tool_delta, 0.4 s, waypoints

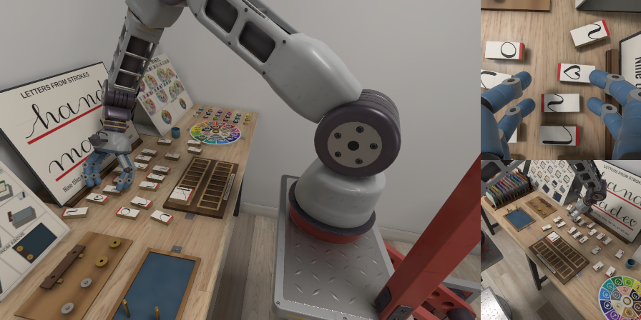R -337 471 560, -6 88 -48, -99 -1 10, 65, tips 18 -41 147, 18 40 146, -18 40 146, -18 -41 146. Base. Camera 521, 5 54 84, 100 -9 0

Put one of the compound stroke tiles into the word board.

R490499516499500501498t500502500i500498500m500498500r500502500 B500500500
